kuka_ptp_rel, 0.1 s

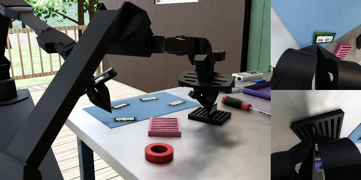R joints 31 48 49 -2 57 3, 618 -140 41, 38 20 -90, -48 88 -1, 3. L joints 64 31 83 -25 44 -39, 357 -10 36, 43 -23 -87, 77 -40 49, 0. Camera 101 -770 313, 40 88 -26, 91 -42 -2

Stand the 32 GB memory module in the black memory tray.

R: PTP_REL {A1 0.01, A2 0.00, A3 0.15, A4 0.01, A5 -0.34, A6 0.02}
R: GRIP(0.0)
